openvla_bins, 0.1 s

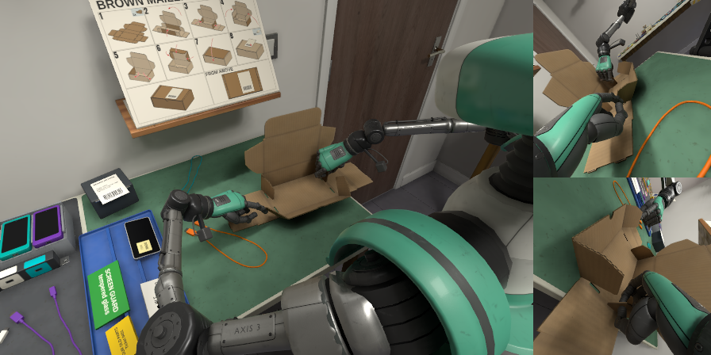R 189 -8 988, -16 43 89, -92 27 -30, 0, tips 16 36 106, 20 50 108, 6 46 60, -10 43 56, -22 41 51. L -59 126 835, 33 59 74, -78 61 -14, 0, tips 33 -78 94, 29 -108 122, 6 -40 64, -10 -38 59, -22 -38 55. Base. Camera 1502, -2 -77 -64

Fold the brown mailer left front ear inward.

128 128 128 128 128 128 0 128 128 128 128 128 128 128 128 128 128 128 128 128 128 128 138 122 132 129 134 131 0 128 128 128 128 128 128 128 128 128 128 128 128 128 128 128 128 128 128
